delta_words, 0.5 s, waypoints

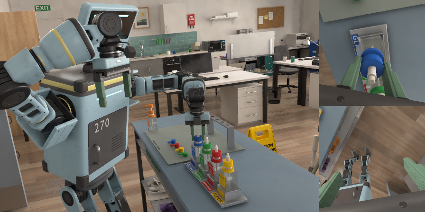R -143 180 826, 0 100 0, -49 0 -87, 110. L 141 506 1281, -1 100 1, 99 1 -12, 36. Base. Camera 1515, -2 25 97, 100 9 0

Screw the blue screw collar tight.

R right 0 L left 1 down 1 near 1 tipnear 1 cw 58 close 6 B500500500
